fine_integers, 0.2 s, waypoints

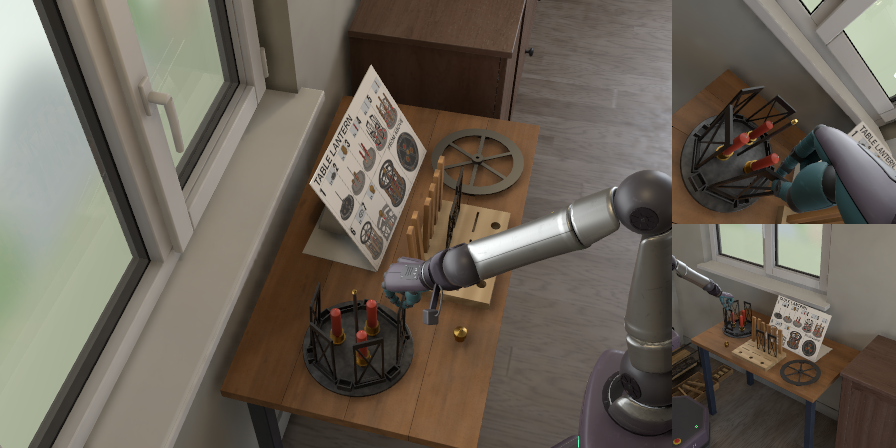R 536 -101 209, 3 -15 -99, 99 -11 5, 0, tips 15 39 124, 17 54 125, 7 45 63, -10 43 56, -22 42 51. Base. Camera 315 852 1631, 22 -60 -77, -96 -28 -5
53556,-10142,20910,22416,20004,-1149,0,1496,3863,12437,1683,5358,12549,657,4544,6285,-996,4329,5584,-2207,4160,5105,0,0,0

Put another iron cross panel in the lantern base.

53602,-9532,20326,22460,19978,-1113,38,1669,5000,12015,1847,4237,12128,657,4546,6275,-1005,4349,5554,-2176,4160,5107,-10,6,0
